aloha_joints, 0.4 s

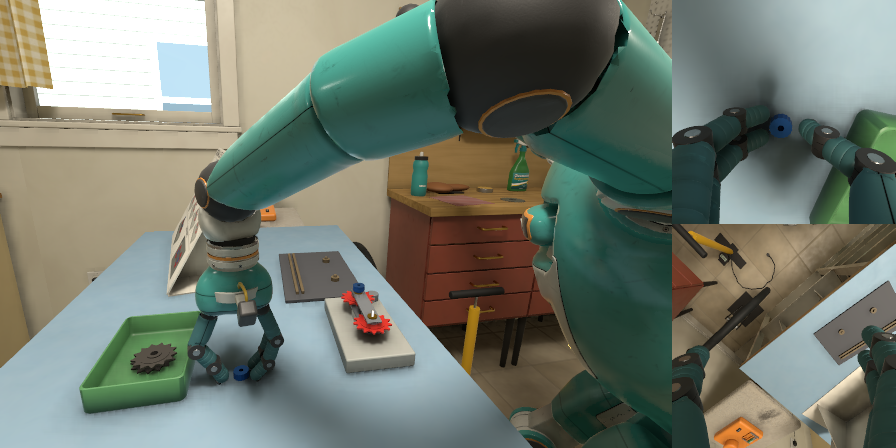R joints 135 64 -67 87 116 -115 -29, 478 -167 341, 0 0 -100, 0 100 0, 126, tips 0 -75 146, 12 74 147, -12 74 147. L joints 120 87 -114 90 -72 65 68, 522 426 17, 1 0 -100, 68 74 1, 25, tips 0 22 146, 12 -20 146, -12 -21 146. Torso joints 400. Base. Camera 253 725 318, 40 -88 -26, -91 -42 3
[2.097, 1.517, -1.995, 1.571, -1.265, 1.143, 1.194, 0.20, 0.000, 0.022, 0.146, 0.012, -0.020, 0.146, -0.012, -0.021, 0.146, 2.356, 1.111, -1.172, 1.510, 2.016, -2.003, -0.510, 1.00, 0.000, -0.075, 0.146, 0.012, 0.074, 0.147, -0.012, 0.074, 0.147, 0.400, 0.000, 0.000, 0.000]

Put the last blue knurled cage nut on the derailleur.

[2.095, 1.514, -1.995, 1.568, -1.264, 1.141, 1.191, 0.12, 0.000, 0.017, 0.146, 0.012, -0.016, 0.146, -0.012, -0.016, 0.146, 2.356, 1.111, -1.173, 1.509, 2.016, -2.003, -0.510, 1.00, 0.000, -0.075, 0.146, 0.012, 0.074, 0.147, -0.012, 0.074, 0.147, 0.400, 0.000, 0.000, 0.000]
